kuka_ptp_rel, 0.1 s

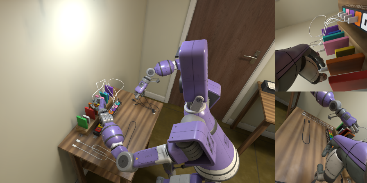R joints 130 74 -120 104 123 -44 -60, 459 -266 119, 2 3 -100, 35 94 4, 13, tips 18 27 106, 17 67 107, 7 43 74, -10 40 66. L joints 78 22 -58 77 40 -9 -58, 715 -14 172, 95 -9 -28, 2 97 -23, 18, tips 15 -31 125, 24 -64 125, 6 -63 125, -10 -40 66. Torso joints 398. Base. Camera 175 666 1049, 24 -71 -66, -92 -38 8

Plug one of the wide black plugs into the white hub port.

R: PTP_REL {A1 -0.03, A2 -0.02, A3 0.01, A4 -0.05, A5 0.05, A6 -0.01, A7 -0.06}
R: GRIP(12.9)
L: PTP_REL {A1 -1.20, A2 0.63, A3 1.62, A4 2.66, A5 -1.06, A6 -1.84, A7 0.38}
L: GRIP(15.4)
